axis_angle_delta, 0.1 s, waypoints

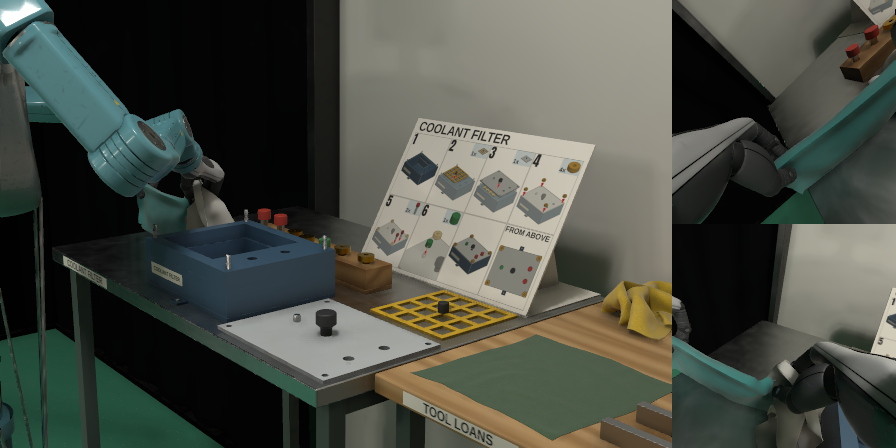R 441 -87 107, 0 50 -87, 100 -1 0, 0, tips 20 49 121, 20 58 127, 5 43 121. L 450 142 90, 3 0 -100, -100 1 -3, 0, tips 16 -42 122, 21 -55 124, 4 -57 125. Base. Camera -447 -1663 511, 60 76 -24, 79 -62 0

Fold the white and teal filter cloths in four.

right position: -2.1 -0.2 -2.3; rotation: 0.80 0.57 -0.19 0.3; thumb: 0.1 2.2 -1.3; index: -0.1 -2.6 -1.2; middle: 0.0 -0.1 0.0
left position: -2.2 -0.2 -2.3; rotation: 0.14 -0.99 0.01 1.1; thumb: 0.1 -1.0 -0.4; index: -0.1 0.9 -0.3; middle: 0.0 0.3 -0.1
base: 0.0 0.0 0.0
